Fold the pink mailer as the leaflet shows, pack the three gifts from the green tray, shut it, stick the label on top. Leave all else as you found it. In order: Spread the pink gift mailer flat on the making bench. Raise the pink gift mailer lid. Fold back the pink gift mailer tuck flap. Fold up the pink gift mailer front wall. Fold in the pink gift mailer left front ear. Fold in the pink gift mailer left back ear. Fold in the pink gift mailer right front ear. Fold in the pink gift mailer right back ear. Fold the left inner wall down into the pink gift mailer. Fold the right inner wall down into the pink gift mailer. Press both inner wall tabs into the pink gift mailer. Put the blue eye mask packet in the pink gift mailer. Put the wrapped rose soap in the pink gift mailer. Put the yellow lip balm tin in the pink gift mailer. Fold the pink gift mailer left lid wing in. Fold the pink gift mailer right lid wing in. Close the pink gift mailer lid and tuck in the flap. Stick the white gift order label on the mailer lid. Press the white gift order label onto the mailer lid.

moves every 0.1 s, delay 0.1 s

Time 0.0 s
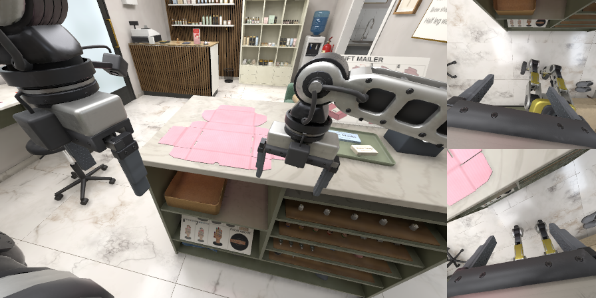C538 R535577309500600500590500457110e592532265 L458554293500600500590500457110e388506276 E525538

hold
B500500503
B500500509
B500500519
B500500529
R499500500 B500500538
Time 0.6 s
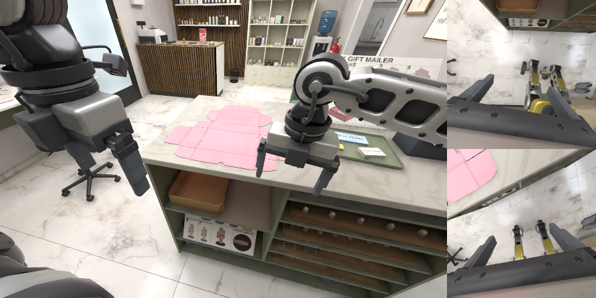C538 R535577309500600500590500457110e592532264 L458554292500600500590500457110e389506277 E525538

L499500500 B500500545
B500500553
B500500560
B500500566
B500500571
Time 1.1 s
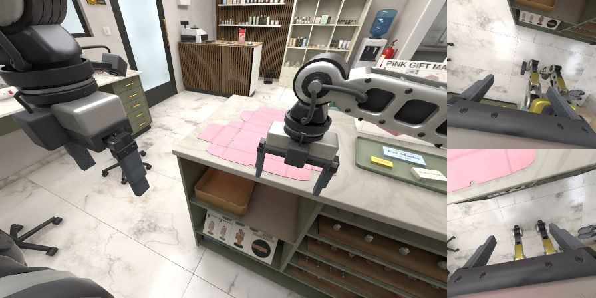C538 R535577309500600500590500457110e593532263 L458554293500600500590500457110e389506279 E525538

R499500501 B500500575
B500500577
L499500499 B500500579
B500500579
B500500579
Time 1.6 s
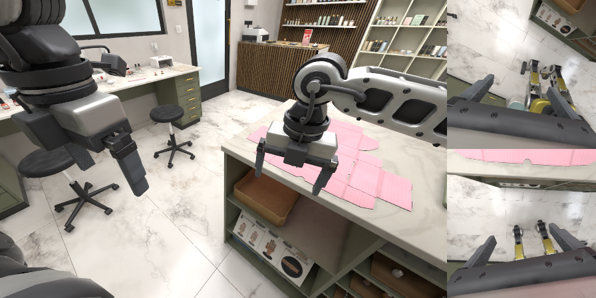C538 R535577309500600500590500457110e593531263 L457554292500600500590500457110e389507279 E525538

B500500577
B500500574
B500500570
B500500565
L501500500 B500500559
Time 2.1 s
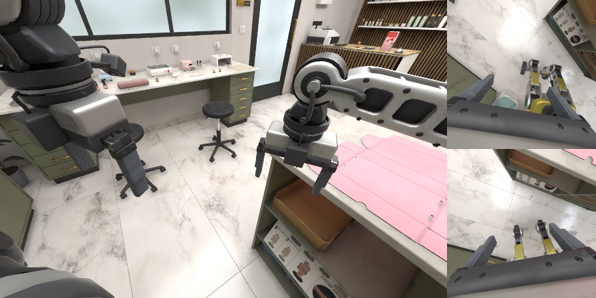C538 R535577309500600500590500457110e593531263 L457554292500600500590500457110e389507279 E525538

R501500499 B500500552
B500500545
B500500536
B500500527
B500500518
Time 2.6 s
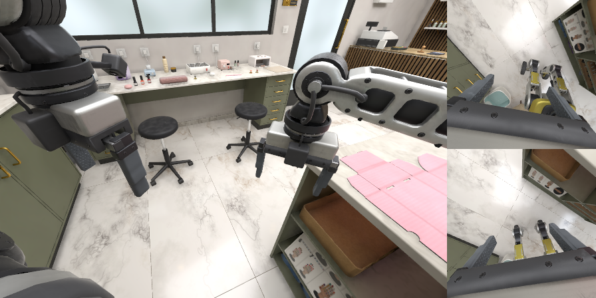C538 R535577309500600500590500457110e592531265 L458554292500600500590500457110e388506277 E525538

R501500500 L501500501 B500500509
B506500502
B520500499
B536500499
B546500500
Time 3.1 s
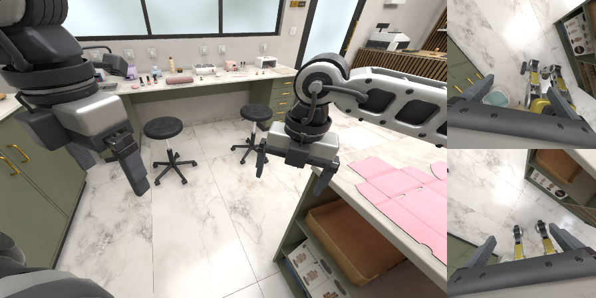C538 R535576309500600500590500457110e591532264 L458554293500600500590500457110e387506275 E525538

B548500500
B543500500
B530500500
B513500500
B501500495
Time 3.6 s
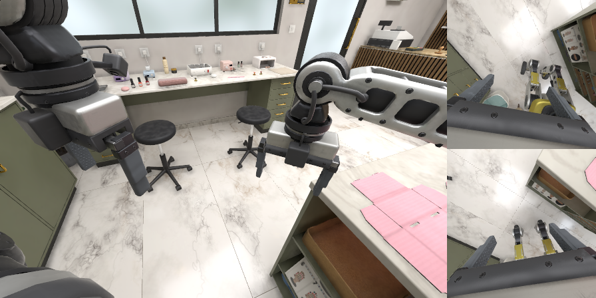C538 R535577309500600500590500457110e591531264 L458554292500600499590500457110e387506275 E525538

B498500486
B499500474
R502501501 B500500463
L501500500 B500500453
B500500445
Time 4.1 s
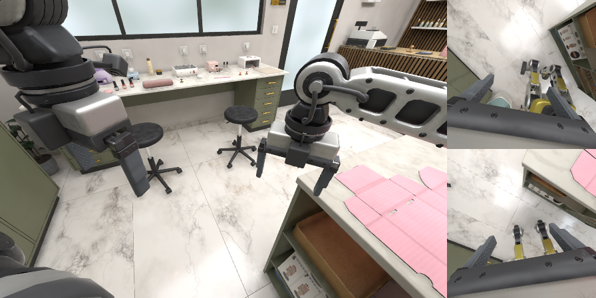C538 R535577309500600500590500457110e591531267 L458554293500600500590500457110e387506274 E525538

B501500438
B501500432
R501500500 L501500501 B500500427
B500500424
B500500423
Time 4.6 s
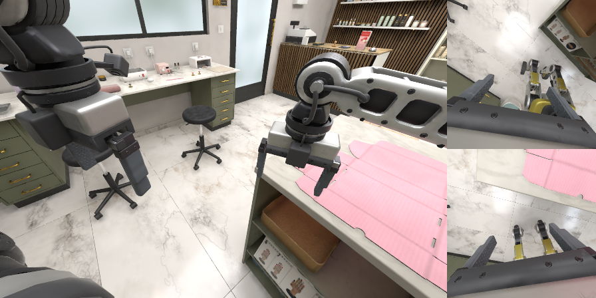C538 R535577309500600500590500457110e591532268 L458554293500600500590500457110e387505273 E525538

B500500423
B500500426
B500500430
B500500435
B500500442
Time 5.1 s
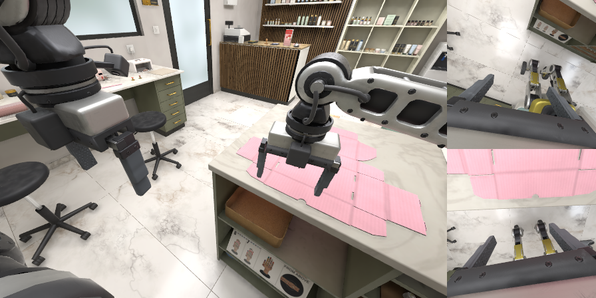C538 R535577309500600500590500457110e591532268 L458554293500600500590500457110e387505273 E525538

B500500450
R499500500 L499500499 B500500460
B500500470
B500500481
B500500492
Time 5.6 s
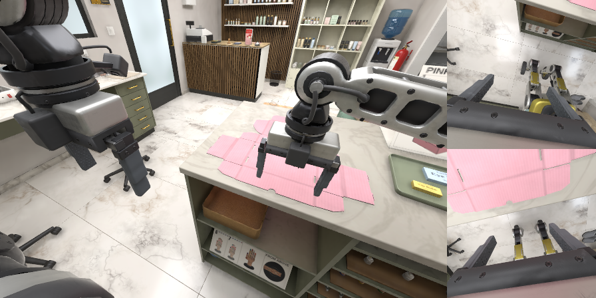C538 R535577309500600500590500457110e592532266 L458554292500600500590500457110e388506275 E525538

R499500500 L499500500
hold
hold
hold
E499500
E484495
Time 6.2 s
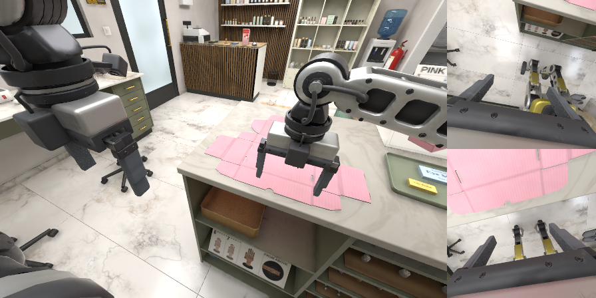C538 R535577309500600500590500457110e592532265 L458554292500600500590500457110e388506276 E525538

E455486
E421476
E396469
E389467
E402471
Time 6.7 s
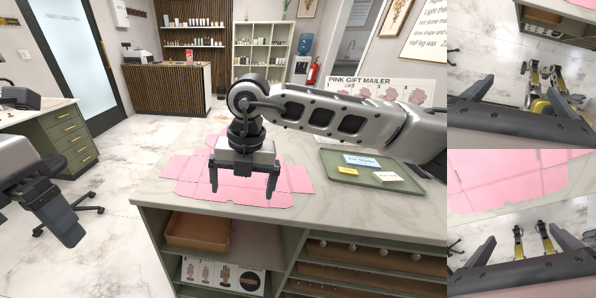C532 R505579315500600500599500490110e573534293 L438556274500600500599500490110e377509235 E505532

E433480
hold
hold
hold
hold
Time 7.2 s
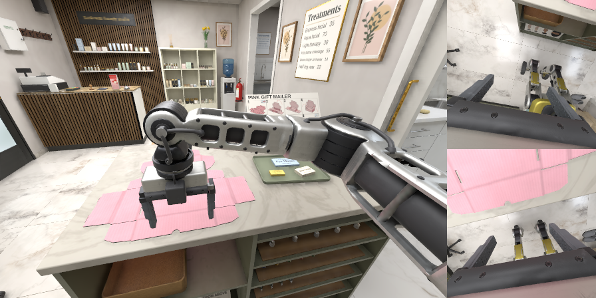C527 R478581313500600500598500519110e550536312 L426559254500600500598500519110e379511199 E489527

hold
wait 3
L499499502501498499500
L498498504502496497500
L498497506502494495500e497508497
L497495509503492494500e498507495
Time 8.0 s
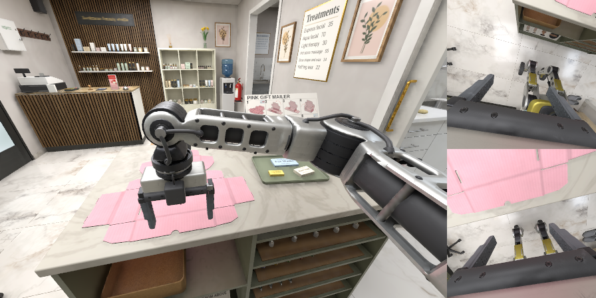C527 R478581313500600500598500519110e550536312 L425558255503600502597496523110e379513199 E488527

L496494511504490492500e496513495
L494494514504488490500e494518496
L492493516504487489500e494519498
L491492518504486487500e494521500
L491493519504485486500e493525503
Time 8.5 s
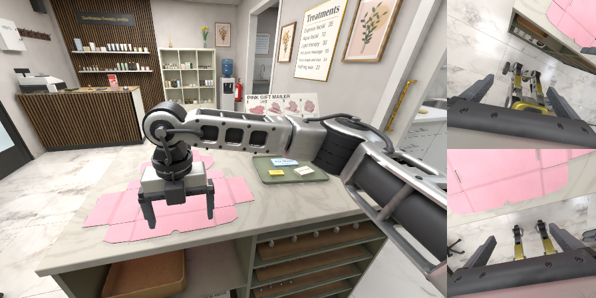C527 R478581313500600500598500519110e550536312 L422554262520597511588477542110e376520197 E488527

L490494521503485485500e493525504
L490495523502486484500e493526508
L490495525500486484500e493524514
L491496527499487485500e492523519
L493498529498487485500
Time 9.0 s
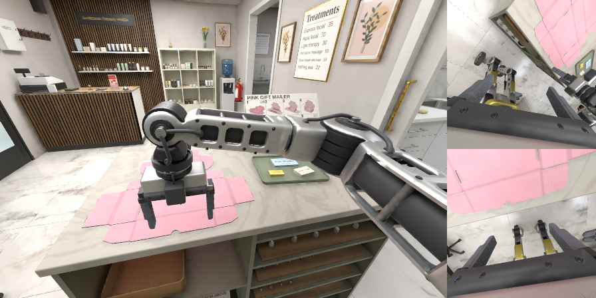C527 R478581313500600500598500519110e550536312 L417551275544587522562453563110e372534201 E488527

L495499531496488486500e495519525
L496501532495490488500
L499501533494491490500
L501501534493491491500e500511535
L503500534492491493500e500490526
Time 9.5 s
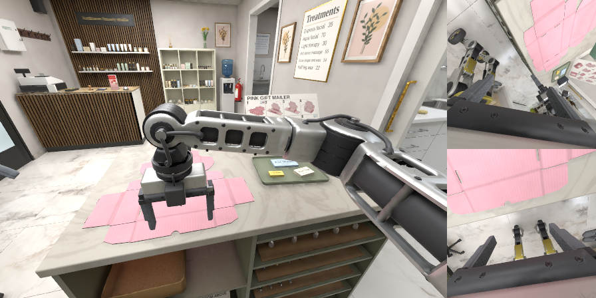C527 R478582313500600500598500519110e550537312 L415552293559577525536448578110e371548218 E488527

Re500500499 L504499532493491496500e501479521
Re500501500 L504499530493492499500e503481523
Re500502500 L503499529493492500500e504484525
L503499527493491501500e506484524
L501498524494491503500e506485520
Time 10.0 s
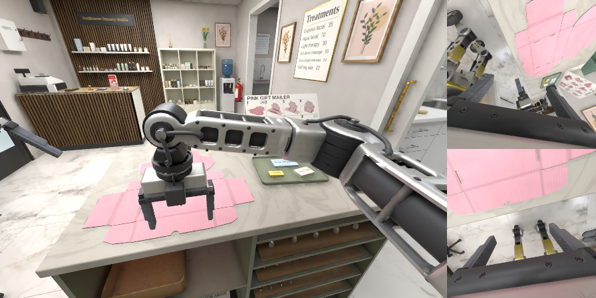C527 R478582313500600500598500519110e550537312 L417552310558578522520460589110e372541232 E488527

L500496521495492504500e507483520
L499495519495492504500e507481516
L498496516496493505500e507482513
L497496513498494505500e506485509
L497496511498494504500e505488506
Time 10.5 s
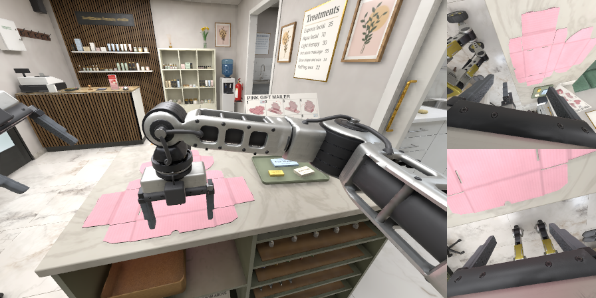C527 R478582313500600500598500519110e550537312 L417549320548585522509470595110e376530242 E488527

L497496508499495503500e504490505
L498497506499497502500e503493503
L498498503500498501500
hold
hold
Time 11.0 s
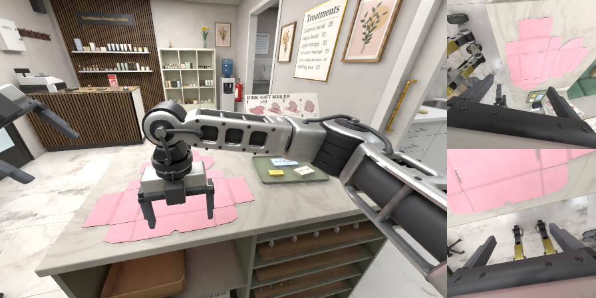C527 R478581313500600500598500519110e550537312 L416547324543587524504472596110e378526245 E488527

R526497511501499499491 L500501501491492511460
R553494522501497498482 L499501501482484523460
R563493522500497499500 L501499501479481528460
R560493516500498499490 L499499499481482526460
R561494511499499498500 L498499498488488516460
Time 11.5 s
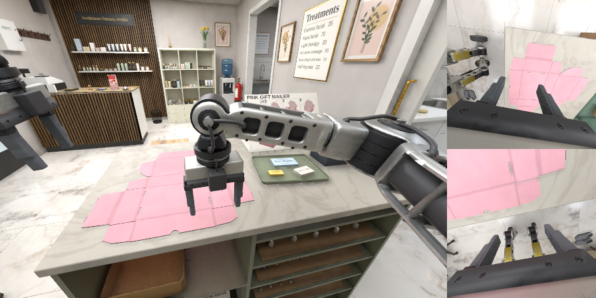C527 R499579320501600501597499522082e566537311 L415548324510599506487495599052e385518254 E488527

R565494507498500498491e554498481 L499499499496496506464
R564494501497501499500
R561494496496502501491
R558494491493505503500
R555493487490508505491
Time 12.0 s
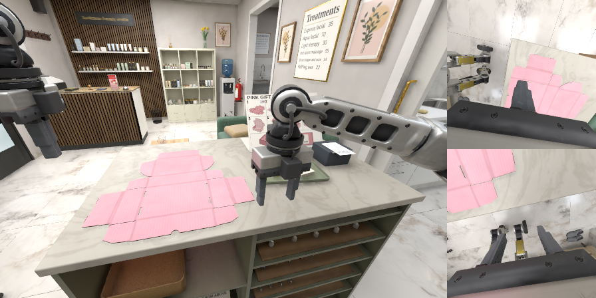C527 R534576321501600496598500520064e596537299 L415547324500600500481500598000e391514259 E488527

R546489486486515510500
R533484489482523515491
R510479501480528517500
R488475515479531516491e498497502
R470473526478532512500
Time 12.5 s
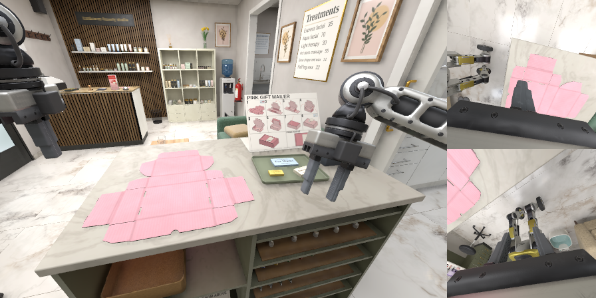C527 R550567318469591472594525478037e613540282 L415547324500600500481500598000e390514259 E488527

R459472532478532506490
R452475533480530499500
R448479531482528493491
R448484526487528484500
R452488521493527476491
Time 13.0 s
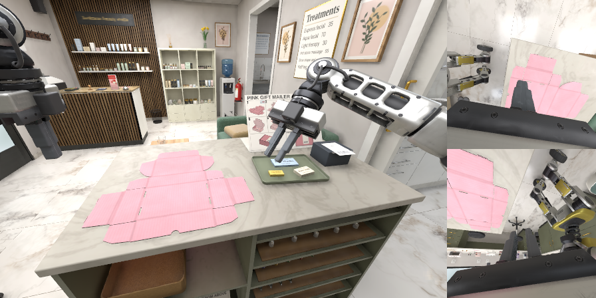C527 R526554335449579465564507423018e598536297 L415548324499600500481500598000e391514259 E488527

R466491516502525471500e456463514
R483494512510521469492
R501492511517518468500
R512490511520515470500
R510492507513509482500
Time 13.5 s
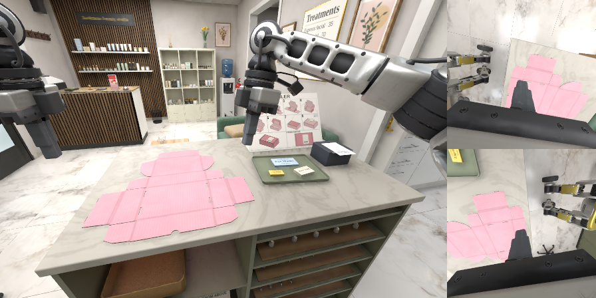C527 R516549343490599492525495403000e576518304 L415547324500600500481500598000e391514259 E488527

R504497503505503494500
hold
hold
hold
R500503499e500503500 L500503500e501501499
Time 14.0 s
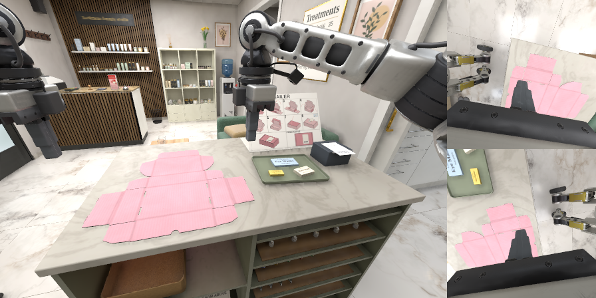C527 R518547344500600500520500402000e574513303 L415547324500600500481500598000e391514259 E488527

R500509500e500508500 L500509500e501506499
R500515500e500514500 L500514500e500513500
R499519500e500519500 L500519500e500519500
R500524500e501523501 L500524500e499523500
R500525500e501523501 L500526500e499523500
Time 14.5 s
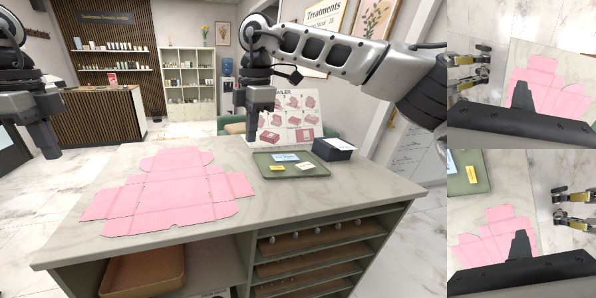C527 R518548344500600500520500402000e574512303 L415548324500600500481500598000e391512259 E488527

R500524500e501522500 L500524501e499522500
R500522500e500521500 L500521500e500521500
R500520500e500521500 L500520500e500520500
R500520500e500520500 L500520500e500520500
R500519500e499519500 L500519500e500520500
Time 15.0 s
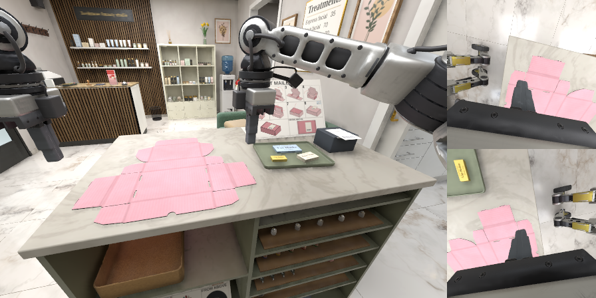C527 R518549344500600500520500402000e574513303 L415549324500600500481500598000e390513259 E488527

R500519500e500520500 L500519500e500520500
R500519500e500520500 L500520500e500520500
R500520500e500520500 L500520500e500520500
R500519500e500519500 L500519500e501519500
R500519500e500519500 L500519500e501519500
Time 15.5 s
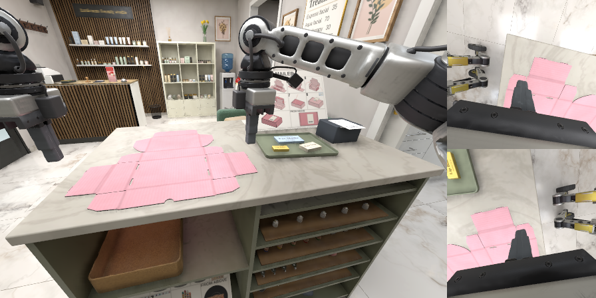C527 R518549344500600500520500402000e574513303 L415549324500600500481500598000e390513259 E488527

R500520500e500520500 L500520500e500520500
R500520500e500520500 L500520500e500520500
R500519500e499519500 L500519500e501520500
R500514500e498518499 L500514500e502518501
R500508500e498512500 L500508500e502512501
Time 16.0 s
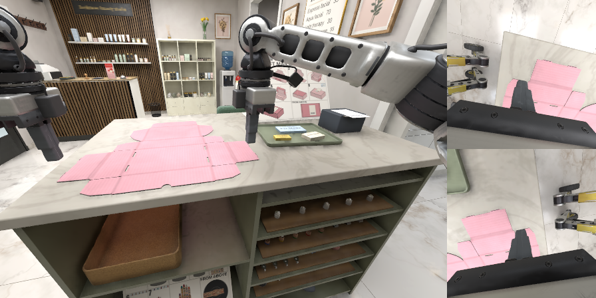C527 R518548344500600500520500402000e574512303 L415548324500600500481500598000e390513259 E488527

R500503500
hold
L500501500
hold
hold
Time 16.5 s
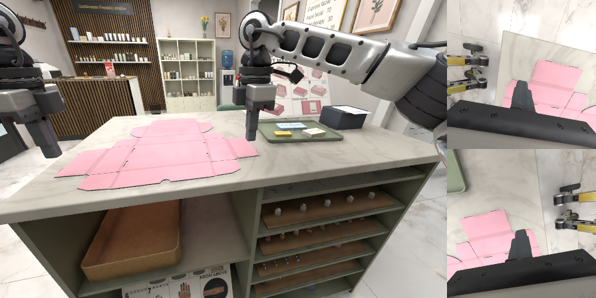C527 R518547344500600500520500402000e574513303 L415547324500600500481500598000e391513259 E488527

R498516501 L500516501
R496531501 L500532503
R497537501 L500538503
R499534500 L501535501
R500526500 L501526500
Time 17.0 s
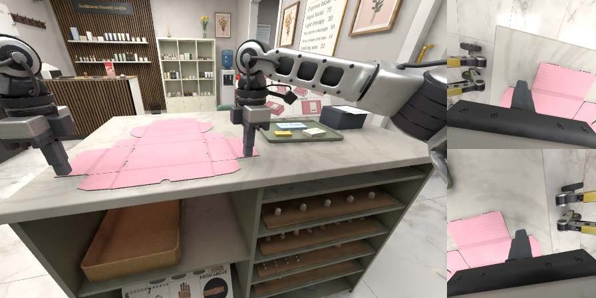C527 R517560344500600500520500402000e575518305 L415560324499600500481500598000e389518259 E488527

R499517500 L501517500
R500508500 L500508500
hold
hold
R497503500 L503504501
R494501500 L507502502
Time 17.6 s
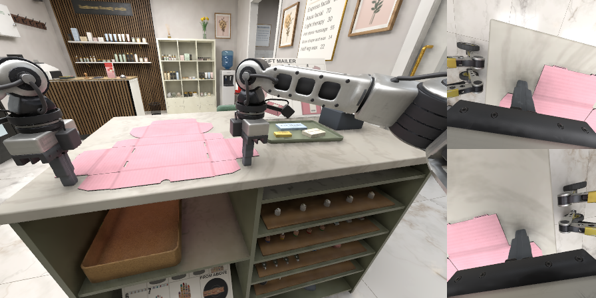C527 R516565344500600501520501402000e577521306 L415565325500600501481499598000e387521259 E488527

R491501499 L509502503
R492501499 L508502502
R493501499 L508502502
R494501499 L507502501
R497501497 L507501498
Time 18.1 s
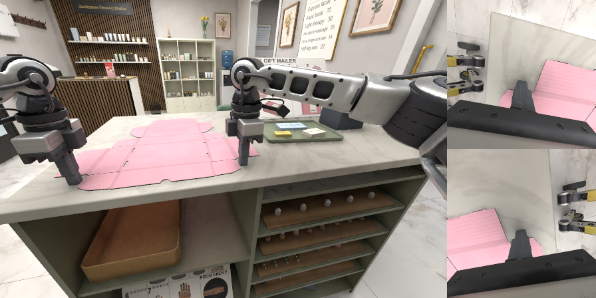C527 R514565344500600500520500402000e574521306 L418565325499600500481500598000e389521261 E488527

R501500493 L506501494
R504500486 L509501487
R506499480 L511500481e493497489
R508498475 L513499475e492496486
R509498471 L514499471
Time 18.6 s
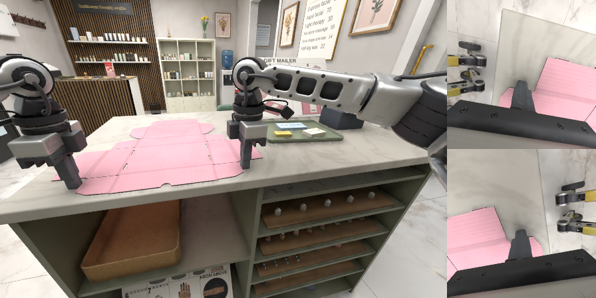C527 R515565339501600501519501402000e578521305 L421565320499600500480499598000e387520258 E488527

R510498469e521496490 L515499469
R511498468 L516498469
R511499468 L516499469
R510500470 L514499471
R508499474 L513499475
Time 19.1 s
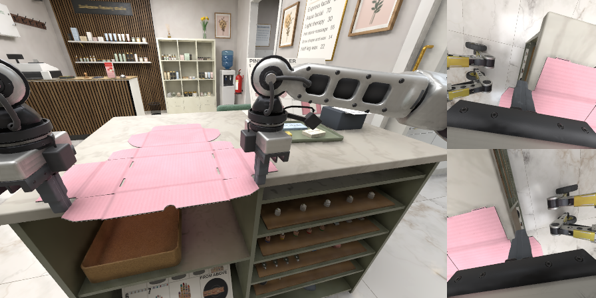C527 R522565322501600501520501402000e589520299 L427565304499600500481499598000e382520250 E488527

R506499478 L511499479
R504499484 L509499485
R503499490 L505499491
R506498496 L498498494
R510498500 L491497496
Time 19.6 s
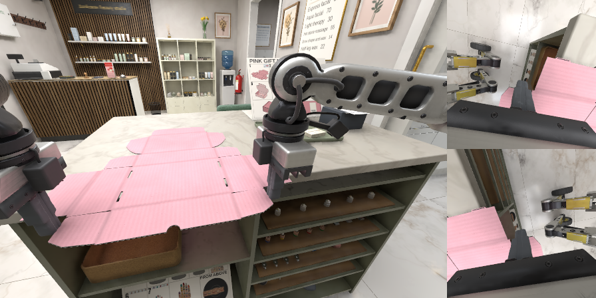C527 R526565312501600501520501402000e595521296 L431565294499600500481500598000e380520245 E488527

R508498502 L492498498
hold
hold
hold
R487488496500492500500 L497481505502500491500
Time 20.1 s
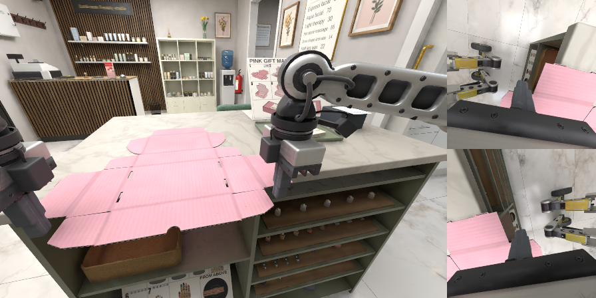C527 R528564313500600500520500402000e597521294 L429564293500600500481500598000e378521243 E488527

R473477491500484500500e476483509 L493464512504499481500
R463481487500477500500e468483512 L490465518506498477500e494504484
R459492485500473500500e464489515 L492475523507497478500
R458498483500471500500e461493515 L494484527507496478500
R457500483500470500500e460495513 L493489529507496478500
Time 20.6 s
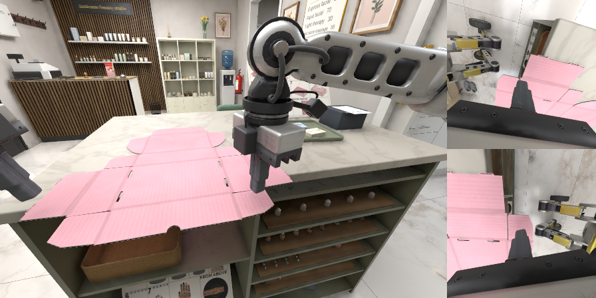C527 R514557308500600500550500413000e584515300 L426550301530595508478498598000e376523237 E488527

R458503484500470500500 L493492531507496478500
R459506485500471500500 L494493532508495478500
R460513488500471501500 L494495533508495478500
R464519491499473501500 L494496534508495479500
R479519495500483500500 L494497535507495479500
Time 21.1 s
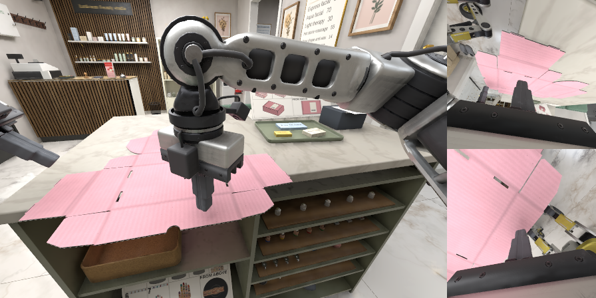C527 R491559299500600500589500454000e562515306 L422545318565572524469497595000e375529238 E488527

R493517498 L493497535508495478500
R500515501 L494498537508495478500
R501515502 L494500540508495479500
R500515503 L496505543508495479500e510518526
R499514504 L497509545508496480500e515519532
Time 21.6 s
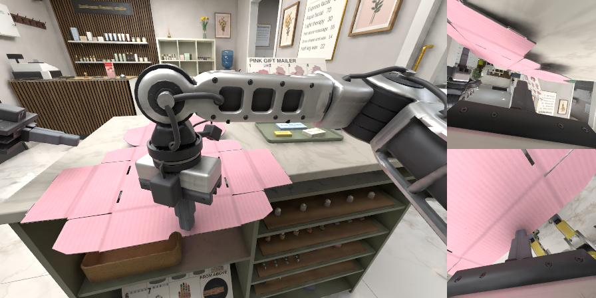C527 R485569298500600500595500468000e556520309 L419544338585537538459499591000e377538246 E488527

R499511505 L499513546508496483500
R499508504 L504515543507498486500
R500504502 L520510530504502491500
R500502501 L536505516502506497500
L544500509501508500500
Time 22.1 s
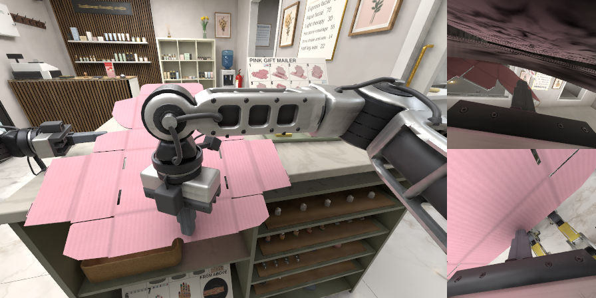C527 R485574300500600500595500468000e556522309 L422550360590506544456501590000e390548266 E488527

R500499500 L542500508500507501500
R500496499 L525500505
R501492497 L508500502500501500500
R501491496
R500489498501499501500
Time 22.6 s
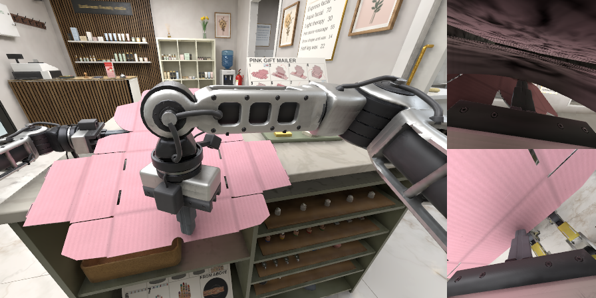C527 R485572300500600500595500468000e556522309 L438550364594505535465500594000e396549273 E488527

R499477504507494501500e501482494
R498464511514488502500
R496466515520485503500
R496475517523484504500
R495481517524483504500
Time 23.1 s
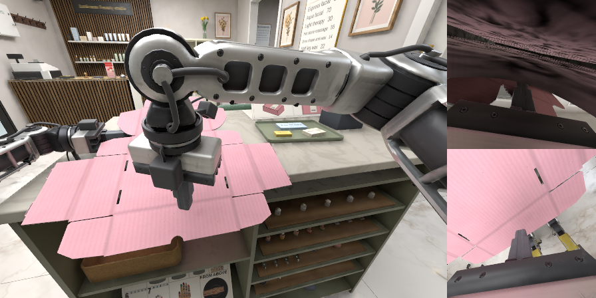C527 R484559303495598519598508483000e557513306 L438551364594505535465500594000e397549273 E488527

R494484517524483504500
R495487517525484504500
R495488517526485504500
R495491516526488504500
R495495516527490504500
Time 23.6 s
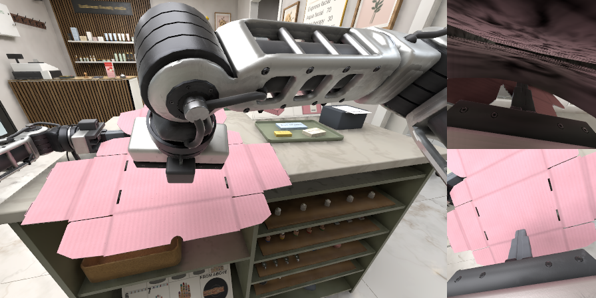C527 R481550313477578558597514520000e563508303 L438551364594505535465500594000e397549273 E488527

R495501517528494505500
R496509517528498505500
R496522517524499505500
R496530517519499504500
R497526512510500503500
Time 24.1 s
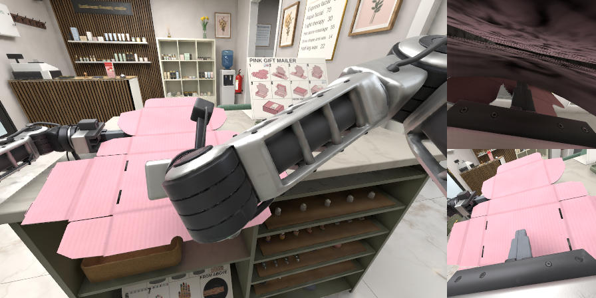C527 R479554322466539585594506535000e560511305 L438551364594505535465500594000e397549273 E488527

R498517506503500501500
R500512502499500499500
R501514501496500498500
R501517500495500498500 L501504504500500499500
R502520501494500497500 L501507506500500498500
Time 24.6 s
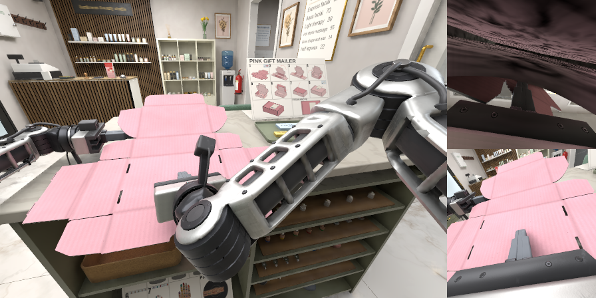C527 R478561325464530588593506536000e557516308 L438551364594506535465500594000e397549273 E488527

R502520502 L501505506
hold
hold
hold
L508486491500503500500
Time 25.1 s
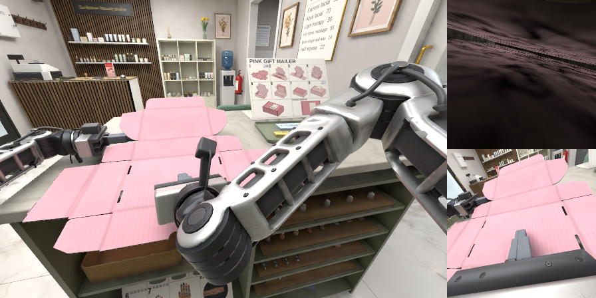C527 R478561325464529588593506536000e557517308 L438553365594504535465500594000e399550275 E488527

L515474479500506500500
L519473467500509500500e478489482
L520480461500512500500e480490479
L518488458499510501500
L516497458498506504500
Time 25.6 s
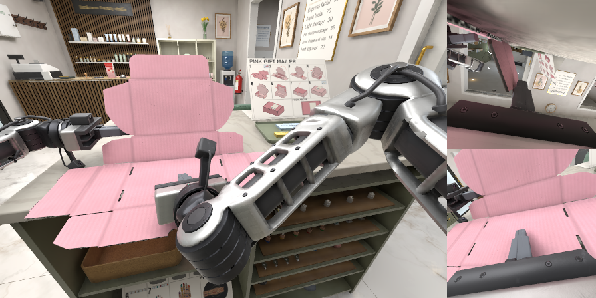C527 R478562325464530588593506536000e557517308 L443543352597504525475499597000e390546267 E488527

L515505461498503506500
L514510465498502507500
L513514470498502508500
L512516474497502508500
L510517479497502507500
